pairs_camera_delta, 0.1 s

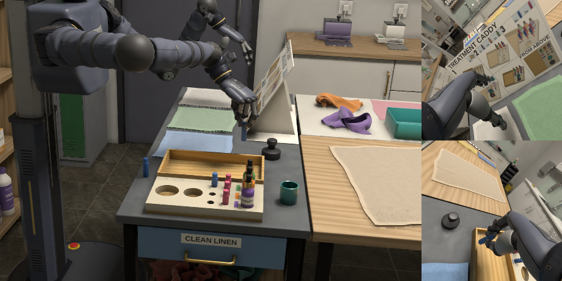R 98 -50 1591, 3 94 35, 85 16 -50, 5, tips 15 36 124, 24 55 125, 6 57 125, -10 43 56, -22 42 50. L 81 -291 2018, -4 93 38, -99 -8 9, 96, tips 15 12 123, 21 -106 124, 4 -106 125, -13 -107 122, -28 -104 102. Base. Camera 689, 4 -93 -38

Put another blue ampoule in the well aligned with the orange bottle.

R: position x=-15 y=+15 z=-38 rotation rx=-0.7 ry=+6.8 rz=+3.0 grip=-5 thumb thumb_x=+1 thumb_y=+9 thumb_z=-3 index index_x=-1 index_y=-5 index_z=-2 middle middle_x=+0 middle_y=-5 middle_z=-2 ring ring_x=+0 ring_y=-1 ring_z=+0 little little_x=+1 little_y=-1 little_z=+1 | L: position x=+0 y=+0 z=-1 rotation rx=+0.1 ry=+0.0 rz=+0.0 | base forward=+0 left=+0 turn_left=+0.0
